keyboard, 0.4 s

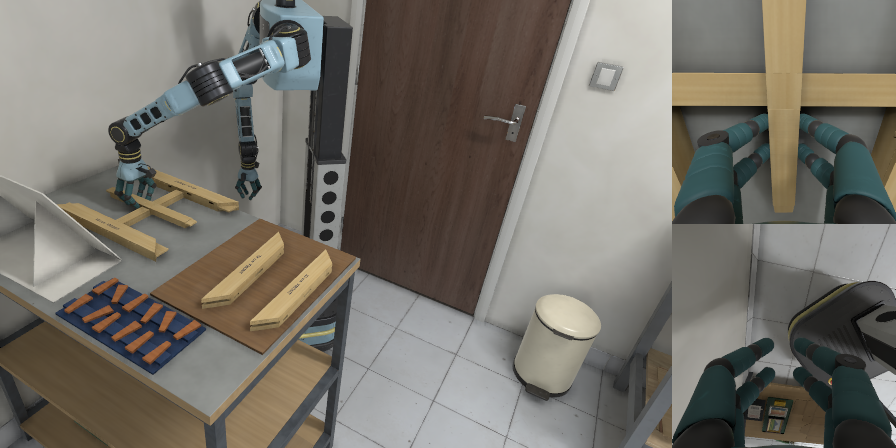R -304 1062 1887, 0 100 0, 94 0 -33, 20, tips 19 -18 131, 19 18 131, -19 18 131, -19 -18 131. L -539 761 1271, 1 100 -1, -50 0 -87, 23, tips 19 20 131, 19 -20 130, -19 -20 131, -19 20 131. Base. Camera 1634, 4 53 85, 100 -8 0

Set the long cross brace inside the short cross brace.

L> f3 w1 x15
